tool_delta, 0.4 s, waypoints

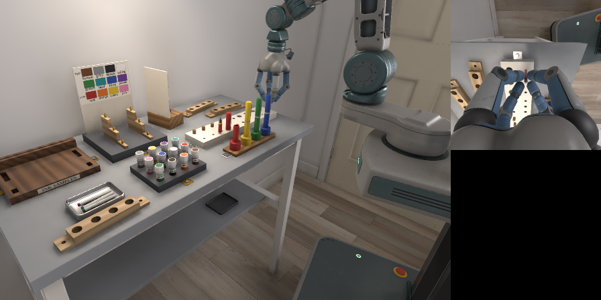R 174 329 1008, -1 100 0, 4 0 -100, 13, tips 0 -16 158, 17 0 158, 0 16 158, -17 0 158. Base. Camera 408, 2 48 88, 100 -4 0

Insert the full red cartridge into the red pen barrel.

R500500500500500500487t500507500i491500500m500493500r509500500 B500500500
